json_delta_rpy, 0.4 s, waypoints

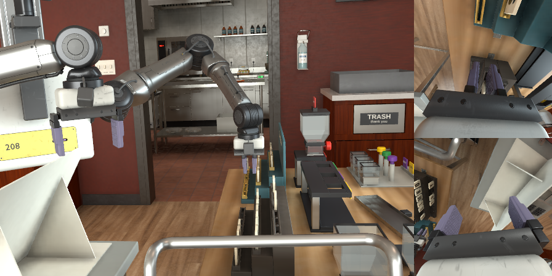R 552 45 357, 0 0 -100, 0 -100 0, 94. L 210 613 139, 0 0 -100, 57 82 0, 18. Base. Camera 1329 -110 508, -87 45 -19, 46 88 -5

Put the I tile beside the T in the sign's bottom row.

{"right": {"position": {"x": 0.0, "y": 0.0, "z": 0.1}}, "left": {"position": {"x": 108.2, "y": -53.2, "z": -1.1}}}
